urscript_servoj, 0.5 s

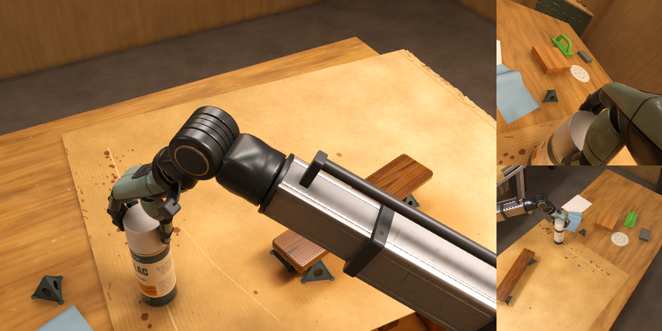R joints 50 109 145 104 -1 -72 2, 521 -548 185, 0 0 -100, 62 -79 0, 58, tips 16 11 124, 22 83 125, 3 84 125, -13 77 121. Torso joints 530. Camera 619 -5 807, -33 -65 -68, -89 46 0
servoj([0.8746, 1.9089, 0.145, 0.104, -0.0244, -1.2628, 0.0306])
rq_move(102)
set_thumb([0.016, 0.011, 0.124])
set_index([0.022, 0.083, 0.125])
set_middle([0.003, 0.084, 0.125])
set_ring([-0.013, 0.077, 0.121])
set_torso([0.530])

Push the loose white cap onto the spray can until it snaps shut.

servoj([0.8763, 1.9244, 0.146, 0.106, -0.0236, -1.2802, 0.0298])
rq_move(81)
set_thumb([0.016, 0.006, 0.124])
set_index([0.021, 0.089, 0.125])
set_middle([0.004, 0.091, 0.125])
set_ring([-0.013, 0.083, 0.121])
